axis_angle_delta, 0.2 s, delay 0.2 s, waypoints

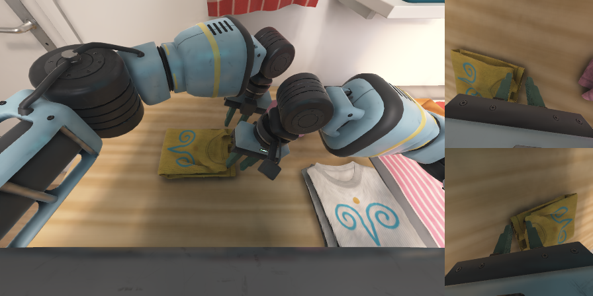R 412 -37 52, 1 41 -91, 0 91 41, 29. L 553 -34 52, 0 30 -95, 1 -95 -30, 30. Base. Head 0 55. Camera 215 0 404, 57 0 -82, 0 -100 0

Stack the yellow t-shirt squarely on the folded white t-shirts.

right position: 0.1 -0.3 0.9; rotation: -1.00 0.00 0.00 7.3; gripper: 3.5
left position: 0.0 -0.3 0.9; rotation: -1.00 -0.01 0.00 5.4; gripper: 3.6
base: 0.0 0.0 0.0
head: 0.0 -0.7
